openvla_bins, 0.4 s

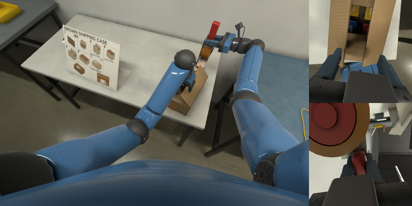R 289 -342 765, -80 -38 47, -55 78 -30, 26. L 142 -90 719, 15 28 95, 83 48 -27, 80. Base. Head 0 61. Camera 1582, 0 -48 -88

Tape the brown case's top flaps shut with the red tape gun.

119 125 129 127 127 127 0 121 151 173 119 121 130 216 128 128 128 128 128
